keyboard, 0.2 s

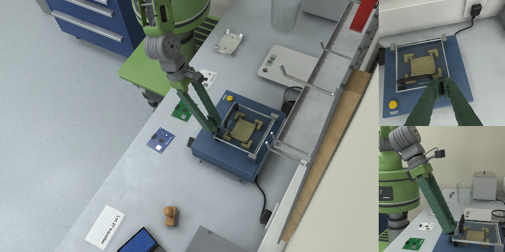R -36 1041 624, 37 90 -24, -55 0 -84, 5. Camera 1175, -9 86 51, 99 10 0

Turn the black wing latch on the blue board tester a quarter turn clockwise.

> w1 e7 x4
